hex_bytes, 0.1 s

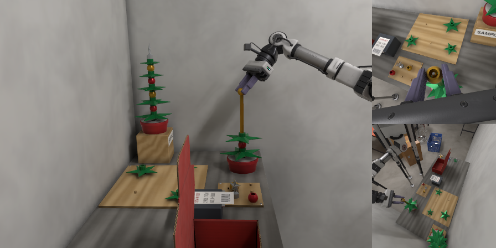R 193 217 1353, -65 71 -28, -39 0 92, 29. Base. Camera 512, -1 24 97, 100 4 0

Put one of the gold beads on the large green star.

7C8801837800800800D25800800800
